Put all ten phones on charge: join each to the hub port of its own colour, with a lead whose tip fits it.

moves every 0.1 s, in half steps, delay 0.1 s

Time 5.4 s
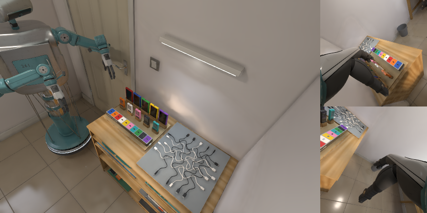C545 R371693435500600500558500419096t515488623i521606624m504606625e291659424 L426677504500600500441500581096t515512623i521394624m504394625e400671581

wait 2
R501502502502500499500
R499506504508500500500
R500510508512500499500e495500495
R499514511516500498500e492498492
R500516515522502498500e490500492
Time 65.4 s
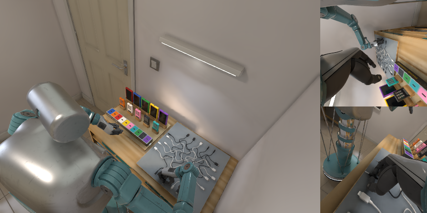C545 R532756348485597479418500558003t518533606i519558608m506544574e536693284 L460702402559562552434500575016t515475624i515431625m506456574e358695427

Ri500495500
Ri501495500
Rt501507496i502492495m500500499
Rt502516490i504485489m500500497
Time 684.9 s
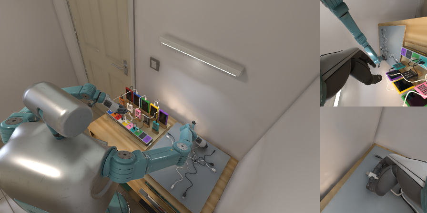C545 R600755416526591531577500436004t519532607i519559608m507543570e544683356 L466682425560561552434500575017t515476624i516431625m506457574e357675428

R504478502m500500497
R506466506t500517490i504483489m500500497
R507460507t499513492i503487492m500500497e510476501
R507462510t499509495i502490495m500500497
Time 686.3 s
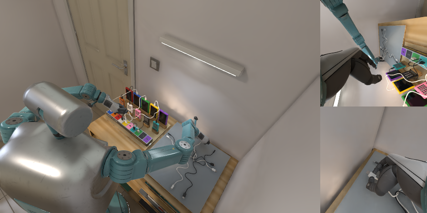C545 R602746418526592531577500436004t519533607i518558609m507544563e546678356 L466682425560561552434500575017t515476624i516431625m506457574e357675428

R477504508500484500500
R465506513500478500500
R456506517500472500500
R447506520500466500500
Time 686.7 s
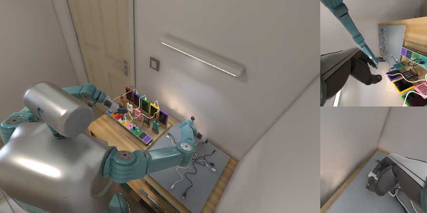C545 R597747420523591534583500445004t519533607i518558609m507544563e547677352 L466682425560561552434501575017t515476624i516431625m506457574e357675428

R445506519500464500500
R446506516501464502500
R449502509501464502500
R449500507500462500500e513486472
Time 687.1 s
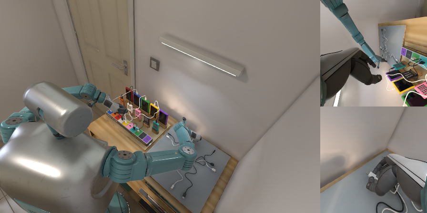C545 R585748424513591538595500467004t519533607i518558609m507544563e550677347 L466682425560561552434501575017t515476624i516431625m506457574e357675428

R452496503500462500500e514482474
R452494500500464500500t498509495i502489494m500501499
R452494496499464503500
R452494496499464503500
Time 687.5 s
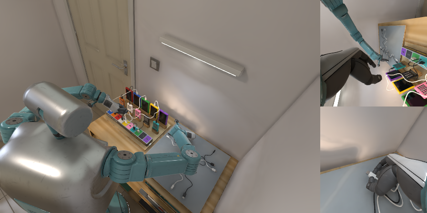C545 R574747425503591541600499494004t518533607i518558609m507545563e552674341 L466682425560561552434501575017t515476624i516431625m506457574e357675428

R453496497500464500500
R453496497500464500500
R458496498500468500500
R466496498501474502500
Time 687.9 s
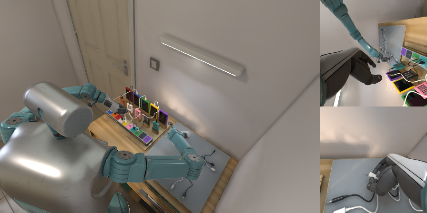C545 R562746424491591539597500524004t517532607i518558609m507545562e554672334 L466682425560561552434501575017t515476624i516431625m506457574e357675428

R476496499501482502500
R484498501500488500500
hold
hold
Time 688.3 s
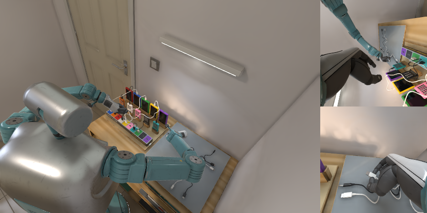C545 R557745424486591538594500535004t517532607i518558609m507545562e555671332 L466682425560561552434500575017t515476624i516431625m506457574e357675428

hold
hold
Re497514492
Re496524486
Re494530483
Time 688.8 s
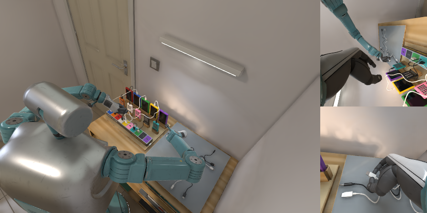C545 R557745424486591538593500536004t517532607i518558609m507545562e555672332 L466682425560561552434500575017t515476624i516431625m506457574e357675428

Re492532484
Re490532485
R498500501e489534486
Re487536487
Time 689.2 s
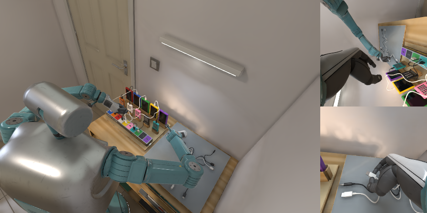C545 R557745424485591538593500536004t517532607i518558609m507545562e553679329 L466682425560561552434501575017t515476624i516431625m506457574e357675428

Re486538485
Re481542486
Re478544488
Re475548488
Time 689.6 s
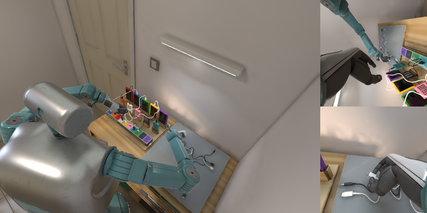C545 R557745424485591538593500536004t517532607i518558609m507545562e549689325 L466682425560561552434501575017t515476624i516431625m506457574e357675428

Re470552491
Re464554492
Re459556496
Re454558499
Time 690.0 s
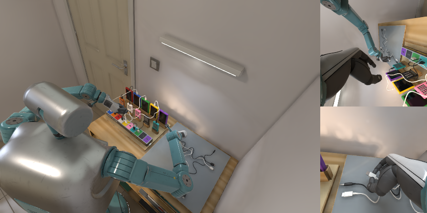C545 R557745424485591538593500536004t517532607i518558609m507545562e544697323 L466682425560561552434501575017t515476624i516431625m506457574e357675428

Re450558504
Re452550507
R500500500
hold
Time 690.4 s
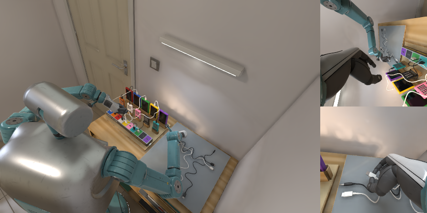C545 R557746424485591538593500536004t517532607i518558609m507545562e534709324 L466682425560561552434500575017t515476624i516431625m506457574e357675428

hold
hold
R506498498497502499500 Lt500498500i500502500
R515494493494504499500 Lt500496500i500505500
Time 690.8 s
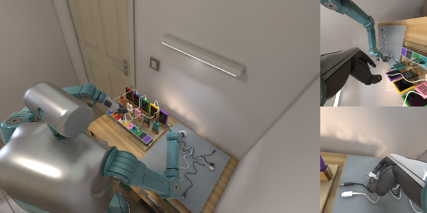C545 R557746424486591538593500536004t517532607i518558609m507545562e533710324 L466682425560561552434500575017t515476624i516431625m506457574e357675428

R528492484492506498500 Lt500496500
R541490478489510498500 Lt500496500i500505500
R552486473485514495500 Lt500496500i500505500
R559484469482516495500 Li500505500
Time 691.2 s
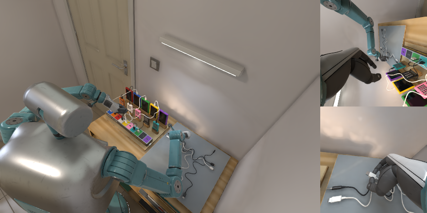C545 R564744420489594532595501530004t517532607i518558609m507545562e535708324 L466682425560561552434500575010t516471624i516436626m506457574e357675428

R561484465481516496500 Lt499497500i500506500
R560484464482516495500 Lt499496500i500506500
R555488457483516496500 Lt500496500
R552492452485516495500 Lt500496500i500502500
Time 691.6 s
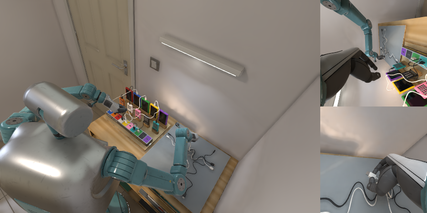C545 R577741412496598520598501518004t517532607i518558609m507545562e539704326 L466682425560561552434500575002t515467624i516443626m506457574e357675428

R546498446486518497500 Lt500499500i500501499
R540502441489518498500 Lt500495498i501507497m500500499
R538504437490518499500 Lt500499500i500499500m500499500
R536504438490516499500 Lt500497499i500503499
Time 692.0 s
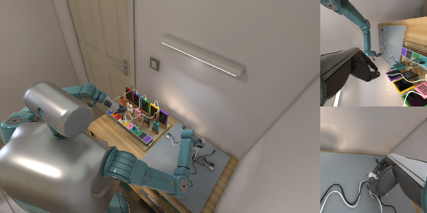C545 R587741400499599512600500506004t517532607i518558609m507545562e541701323 L466682425560561552434501575000t515462623i517448624m506457574e357675428

R532504443490514499500 Lt501489496i502510496m500500498
R527504454493512500500 Lt503479491i504521490m500500497
R519502466496510501500 Lt503479491i504520490m500500497
R512502478497506499500 Lt502488495i502512494m500500497
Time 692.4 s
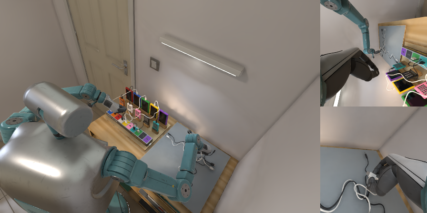C545 R593741389500600506600500496004t517532607i518558609m507545562e543698318 L466682425560561552434501575000t515459622i517450623m506456572e357675428

Lt501496498i501504498m500500497
Lt501503500i500496501m500500497
R500500500 Lt500503500m500500497
Lm500500497
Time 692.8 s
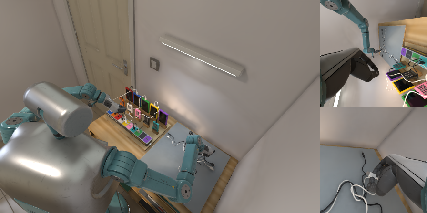C545 R595741387500600505600500494004t517532607i518558609m507545562e543698317 L466682425560561552434500575000t515461622i517448624m506456568e357675428

Lt501494498i501505498m500500499
R499500503 Lt502480492i503519491 B500500499
R497500507 Lt505468483i506530481 B500500498
R495500510 Lt504475488i505523486m500500497 B500500496
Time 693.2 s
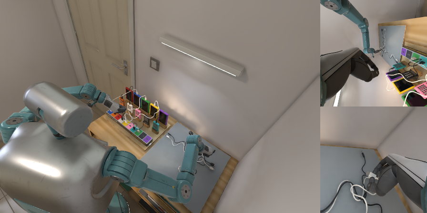C545 R595741387500600505600500494004t517532607i518558609m507545562e543698317 L466682425560561552434500575000t515458621i518450623m506456566e357675428

R494500513500498500500 Lt503484492i503516491 B500499495
R492500517500496500500 Lt503492496i502508496 B500499494
R492502520 Lt502500499i501501500m500500497 B500499492
R490500524500496500500 Lt501507501i500494502 B500499490
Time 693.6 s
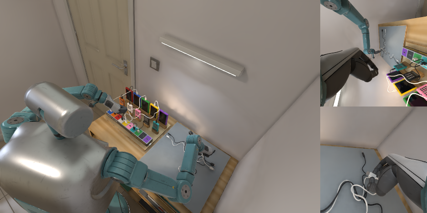C545 R594741387500600505600500494004t517532607i518558609m507545562e543699317 L468682424560561551435500576000t514458621i518449623m506456564e359675429

R488500528500496500500 Lm500499500 B500499489
R486500532500494500500 Lm500500503 B500498488
R484500536500494500500 Lt502487496i502512495m500500505 B500498487
R483500537500494500500 Lt504471487i505528484 B500498486
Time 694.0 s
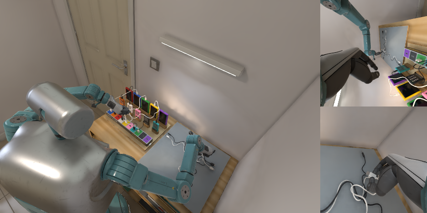C545 R595741387500600505600500494004t517532607i518558609m507545562e543700317 L472682422562561549438500579000t514464622i517444625m506456564e363675431

R482500540500494500500 Lt506464479i507534475m500500501 B500498484
R480500543500494500500 Lt505474485i505525483m500500497 B500498483
R480500546500492500500 Lt506482491i505518490 B500498482
R477500549500492500500 Lt506491495i503510495m500500497 B499498481
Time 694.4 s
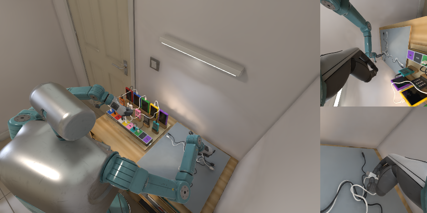C545 R595741387500600505600500493004t517532607i518558609m507545562e542702318 L479682419565561545443500582000t510455619i517451622m506456564e370675434

R477500550501492502500 Lt505499499i502503499m500499497 B499498480
R476500552500492500500e496500535 Lt503506501i500496502 B500497480
R476500555500490500500 Lt501511503i496491504m500499498 B500497479
R474502558500490500500 Lm500500502 B500497478
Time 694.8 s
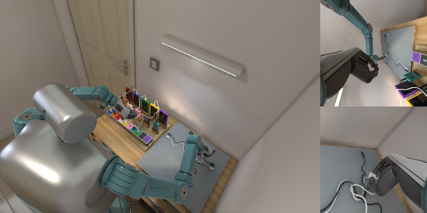C545 R595741386500600505600500493004t517532607i518558609m507545562e541702318 L484682415567561542447500585000t513459620i519447624m506455561e376675436

R472500558501490499500t501509494 Lt501498500i500504499m500501505 B500497477
R472498558501490499500 Lt503477491i504524487 B500497477
R473500561501490501500 Lt506463481i507537475 B500498476
R473500560500490500500 Lt505470483i508528480m500499498 B500498476
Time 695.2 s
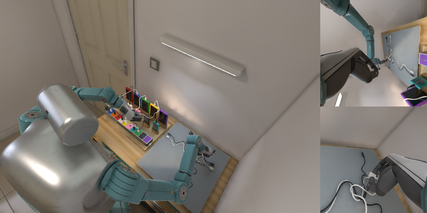C545 R595741386500600505600500494004t518532607i518558609m507545562e540703318 L492682410570561537453500588000t514458620i517450623m506456566e385675438

R471500561500490500500 Lt505478488i506521487m500500497 B500497476
R471500563500490500500 Lt506488493i505514492m500500497 B500497476
R473500562500490500500 Lt505496497i503507497m500499497 B500497476
R472500562500490500500 Lt504503501i503500501m500499497 B499497476
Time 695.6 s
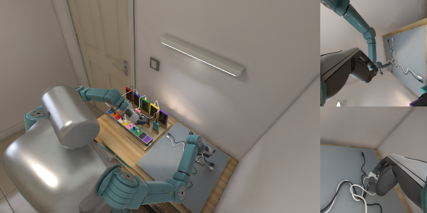C545 R595741386500600505600500493004t518532607i518558609m507545562e538702319 L500682403573561531461500592000t511457619i517450622m506455562e398675440

R471500562500490500500 Lt502509503i501492504 B499497476
R472500559500490500500 Lt501509503m500500501 B500497476
R473500560500490500500 Lt501499500i499502499m500501504 B500497476
R474500560500492500500 Lt503479491i503523488m500501505 B500497477
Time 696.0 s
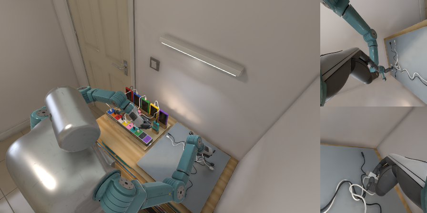C545 R595742386500600505600500493004t518532607i518558609m507545562e537702319 L506682397575561526467500594000t514464621i519443626m506454561e405675441

R473500557500492500500 Lt506465481i507535476m500501503 B500497478
R473498556503490499500 Lt505470483i508528480m500500499 B500497478
R475500555501490498500 Lt505479489i506521487m500500497 B500497479
R478500552500492500500e493484535 Lt506489494i504513493 B500498480
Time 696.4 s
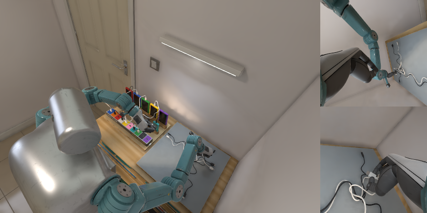C545 R595741386500600505600500493004t518532607i518558609m507545562e535700320 L512682390576561520474500596000t509451616i519457619m507455564e414675441

R478500550500492500500 Lt505503501i501494505m500499497 B500498480
R478500547500492500500 Lt504509504i501488508 B500498481
R480500546500492500500 Lt503515506i500482509m500499497 B500498482
R482500543500494500500 Lt502515505m500500501 B500498483
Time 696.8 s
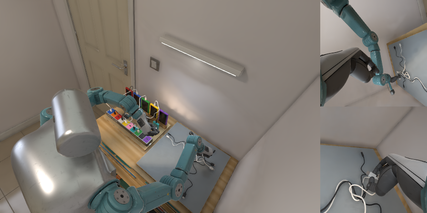C545 R595742385500600505600500493004t518532607i518558609m507545562e534697320 L517682384577561516480500598000t510452616i520458621m507454561e423675441

R482498540500494500500 Li500487505m500501504 B500498485
R482500536500494500500 Lt502497499i501504498m500502506 B500498486
R485500535500494500500 Lt504477491i504524487m500501505 B499498487
R487500532500496500500 Lt506464481i506536475m500500502 B499498488
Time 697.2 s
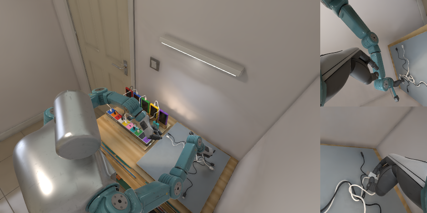C545 R595741385500600505600500493004t518532607i518558609m507545562e532694321 L520682380578561512484500599000t513461620i520448625m507456565e429675440

R488500527500496500500 Lt506471484i508528480m500499498 B500499489
R490500522 Lt507480490i507519488 B500499491
R491500520500496500500 Lt505498500i499496503m500500497 B500499492
R494498515 Lt504506504i501487508m500500497 B500499494
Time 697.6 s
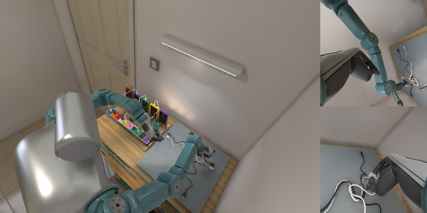C545 R595742385500600505600500492004t518532607i518558609m507545562e531692322 L522682376578561510487500599000t510445613i521468612m507455564e433675440

R495500511 Lt503512506i500483509 B500499495
R496500509 Lt502519508i500479509m500499497 B500500497
R498500506500498500500 Lt501518507i500482507m500500501 B500500498
Li500488505m500501503
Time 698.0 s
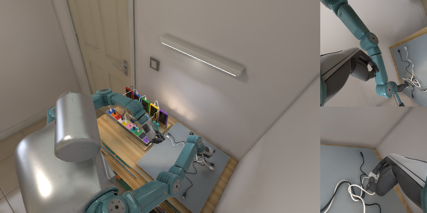C545 R595741385500600505600500492004t518532607i518558609m507545562e530691322 L523682375579561509489500599000t510455619i520452621m507454561e435675439

R500500500 Lt502502501i500500501m500502505
Lt503480492i501521490m500501504
Lt506465482i505534479m500500502
Lt506467481i508530479m500499499
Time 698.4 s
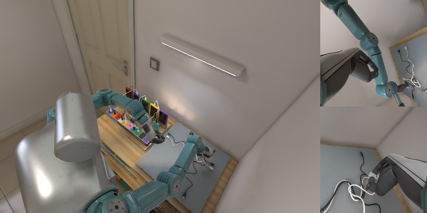C545 R595741385500600505600500493004t518532607i518558609m507545562e530691322 L523682374579561509489500599000t511459621i517452622m507456566e436675439

Lt507476487i507521487m500500497
Lt506495498i502500500m500500497
Lt504505504i501489507m500500497
Lt503511506i500484508
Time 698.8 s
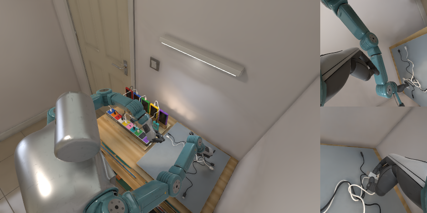C545 R595741385500600505600500493004t518532607i518558609m507545562e530691322 L523682374579561509489500599000t510445615i521467613m506455564e436675439

Lt502517508i500480509m500499497
Lt501518508i500482508m500500499
Li500487505m500501502
Lt502507502m500501505
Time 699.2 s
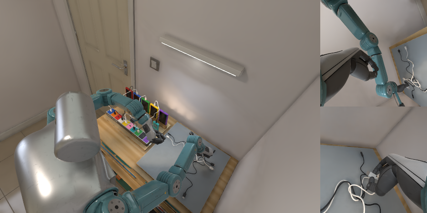C545 R595741385500600505600500493004t518532607i518558609m507545562e530691322 L523682374579561509489500599000t511461623i520447623m507455561e436675439

Lt502489495i501511495m500501505
Lt505471486i504527486
Rt499509495i502489493 Lt507463477i505535477m500500501
Lt506473484i505524484m500500497
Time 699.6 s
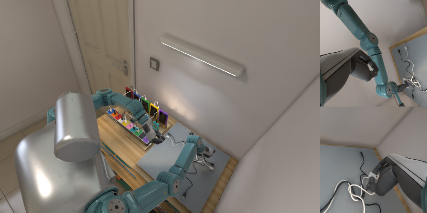C545 R595741385500600505600500493004t518532607i518558609m507545562e530691322 L523682374579561509489500599000t509455620i519455619m507456566e436675439

Lt506489494i504507496
Lt503521511i498473514m500501509
L503504503497496501500t502519511i498475513
L507510505493492501500t503516509
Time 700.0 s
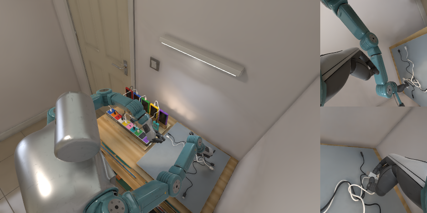C545 R595741385500600505600500493004t517532607i518558609m507545562e530691322 L523682375578561509488501599000t509450619i519460618m507457570e436675439

L511518509488486502500i501487505
L514524514486482503500t503499501i500495501
L517530518481476503500i499498501
L520532519479472504500t501496499
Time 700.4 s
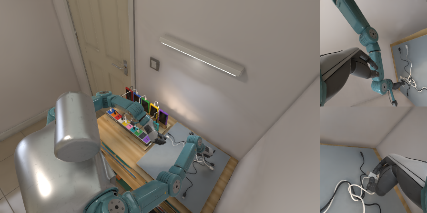C545 R595741385500600505600500493004t517532607i518558609m507545562e530691322 L526687377576564512477509597000t512462626i519443624m506456574e435679439

L522534520477472504500t501497499i498499500
L522536520477472504500i499501500
L522536520477472504500t501499500
L522534520479472504500i499501501
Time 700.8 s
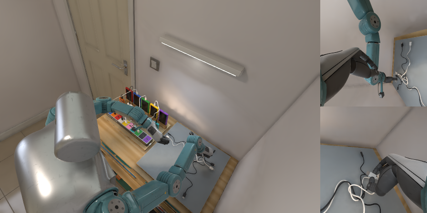C545 R595741385500600505600500493004t517532607i518558609m507545562e530691322 L530694381571569516457524587000t513458625i517443625m506456574e433688435

L521534522479472504500i499502500
L521536522477470504500t501499499i499504500
L521536522477470504500i500505500
L522536520479472504500t501499500
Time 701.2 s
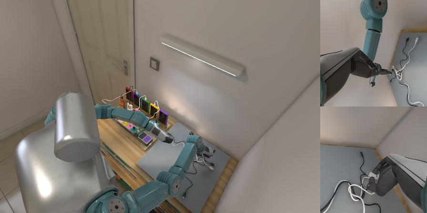C545 R595741385500600505600500493004t517532607i518558609m507545562e530691322 L535702386565574518439536571000t514458625i516445626m506456574e431697430

L524534521479472504500t502493498i501507498m500500499
L524534521477472504500t502491497i501507497m500500497
L522534520477472504500t501494498i500504498
L521534522477472504500i501504499m500500497
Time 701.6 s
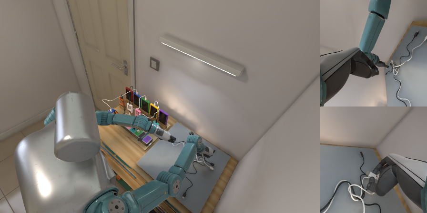C545 R595741385500600505600500493004t517532607i518558609m507545562e530691322 L540710391559579518425544550000t514457624i516447626m506456572e432705423

L521534522479472504500t501496499i501504499m500500497
L522536520479470504500m500500497
L524536521479470504500
L523534522477472504500i501503499
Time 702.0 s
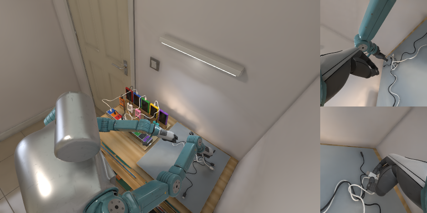C545 R595741385500600505600500493004t517532607i518558609m507545562e530691322 L544717395552584516416548525000t514458625i517446626m507456569e433711414

L521534522477472504500
L521536522479472504500
L524536521481472505500t500496498
L527538519481476505500
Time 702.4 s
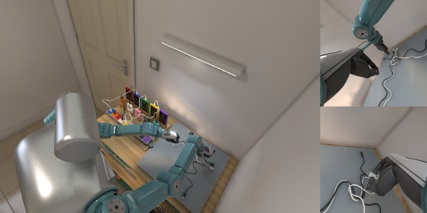C545 R595741385500600505600500493004t517532607i518558609m507545562e530691322 L549725400546588512412547499000t515457624i517446626m507456568e436714405

L532542517484482502500t500497499
L537546515491486501500e526490483
L542548513496492500500e532478500
L546548510e537470511
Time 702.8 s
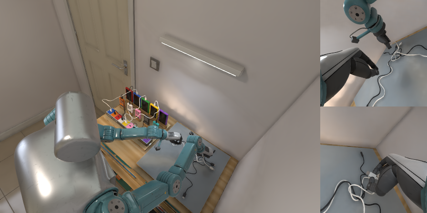C545 R595741385500600505600500493004t517532607i518558609m507545562e530691322 L556735403543590509412544484000t514458624i517446626m507456568e441714399

L542544508e537468509
L534536507500500500500e535470505
L524524505e525476502
L514516503e515486500
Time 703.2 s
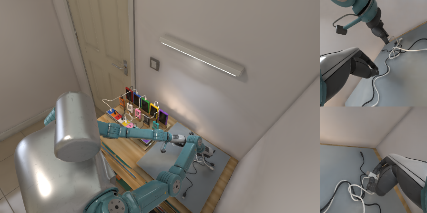C545 R595741385500600505600500493004t517532607i518558609m507545562e530691322 L564743405543590509412544483000t514457624i517446626m507456568e449707401

Le506494500
hold
hold
L500500500i500503499
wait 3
L504504500
